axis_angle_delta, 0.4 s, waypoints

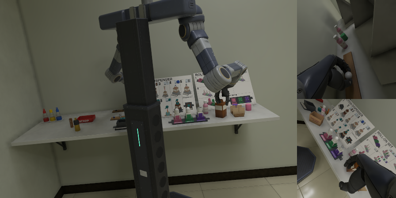R 304 -274 141, 0 0 -100, 49 87 0, 49, tips 15 15 124, 24 79 126, 7 79 125, -10 40 66, -22 39 59. L 451 423 29, 1 0 -100, -73 68 0, 20, tips 15 -27 125, 24 -62 126, 7 -63 125, -10 -40 66, -21 -39 59. Base. Camera -987 -716 532, 77 59 -24, 58 -80 -12

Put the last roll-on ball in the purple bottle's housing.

right position: 0.0 0.0 0.0; thumb: 0.0 0.0 0.0; index: 0.0 0.0 0.0; middle: 0.0 0.0 0.0; ring: 0.0 0.0 0.0; little: 0.0 0.0 0.0
left position: -0.4 0.1 2.8; rotation: -0.42 -0.09 -0.90 1.6; gripper: 0.4; thumb: 0.1 -1.3 -0.3; index: -0.1 0.6 -0.2; middle: -0.1 0.4 -0.2; ring: 0.0 0.0 -0.3; little: 0.1 0.0 -0.3
base: 0.0 0.0 0.0
